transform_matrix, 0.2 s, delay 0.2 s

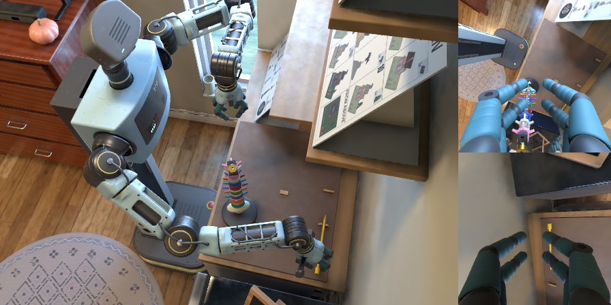R 671 -257 965, 37 -3 -93, -92 9 -37, 24, tips 18 -20 131, 19 20 131, -19 20 131, -19 -20 131. L 323 103 1170, 0 0 -100, 91 42 0, 22, tips 19 19 131, 19 -18 131, -19 -19 131, -19 19 131. Base. Camera 589 -631 2257, -19 47 -87, 97 24 -8
right matrix: -0.092 -0.923 0.373 0.671 -0.996 0.087 -0.029 -0.257 -0.006 -0.374 -0.928 0.965; gripper: 0.024; thumb: 0.018 -0.020 0.131; index: 0.019 0.020 0.131; middle: -0.019 0.020 0.131; ring: -0.019 -0.020 0.131
left matrix: -0.415 0.910 0.002 0.323 0.910 0.415 -0.001 0.103 -0.001 0.001 -1.000 1.170; gripper: 0.022; thumb: 0.019 0.019 0.131; index: 0.019 -0.018 0.131; middle: -0.019 -0.019 0.131; ring: -0.019 0.019 0.131
base: 0.000 0.000 0.000

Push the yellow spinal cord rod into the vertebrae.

right matrix: -0.091 -0.923 0.373 0.670 -0.996 0.087 -0.028 -0.257 -0.006 -0.374 -0.927 0.920; middle: -0.019 0.021 0.131; ring: -0.019 -0.021 0.131
left matrix: -0.415 0.910 0.002 0.322 0.910 0.415 0.000 0.103 -0.001 0.002 -1.000 1.124; thumb: 0.018 0.020 0.131; index: 0.019 -0.020 0.131
